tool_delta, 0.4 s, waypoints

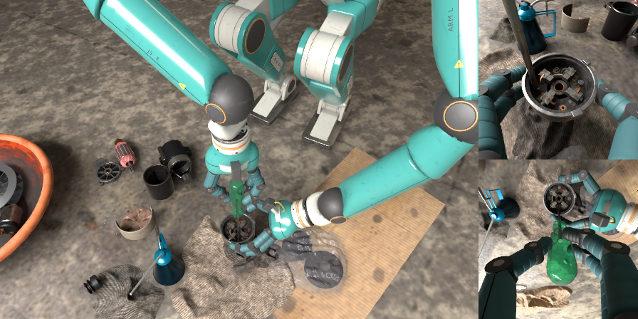R -30 582 384, -1 100 -3, 99 1 17, 13, tips 0 -15 145, 12 13 145, -12 18 146. L -29 765 407, -87 50 4, 5 1 100, 72, tips 0 46 145, 12 -43 146, -12 -43 146. Camera 846, -3 78 63, 100 4 0

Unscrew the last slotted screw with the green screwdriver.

R499498501497500401487t500527486i500480490m500472487 L499499497488500508485t500466492i500529495m500528495
